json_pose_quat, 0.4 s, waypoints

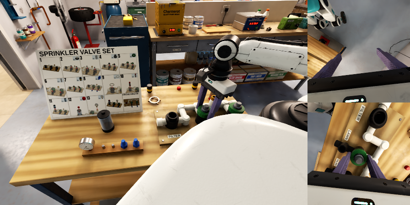R 220 -507 78, 0 0 -100, 91 -42 0, 57. L 346 440 338, 0 0 -100, 0 100 0, 128. Base. Head -50 42. Camera 124 -64 486, 48 -57 -67, -77 -64 0
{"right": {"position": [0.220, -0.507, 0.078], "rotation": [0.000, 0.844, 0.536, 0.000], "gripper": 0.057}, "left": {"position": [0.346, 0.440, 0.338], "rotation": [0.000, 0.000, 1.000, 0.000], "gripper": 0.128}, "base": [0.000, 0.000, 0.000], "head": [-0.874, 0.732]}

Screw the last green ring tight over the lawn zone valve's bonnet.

{"right": {"position": [0.220, -0.506, 0.078], "rotation": [0.000, 0.898, 0.440, 0.000], "gripper": 0.068}, "head": [-0.872, 0.732]}
